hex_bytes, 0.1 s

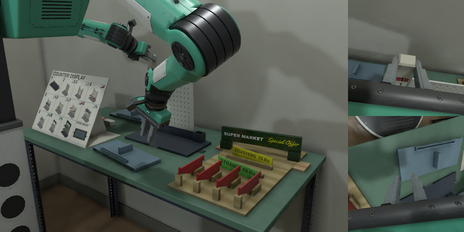R -93 353 970, -25 91 33, -70 -41 59, 22. L -102 152 1373, 55 48 68, 78 0 -63, 29. Base. Camera 478, -1 29 96, 100 2 0

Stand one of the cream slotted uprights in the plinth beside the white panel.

7FB7FF801800800800CDB800801806800800800FFF800800800
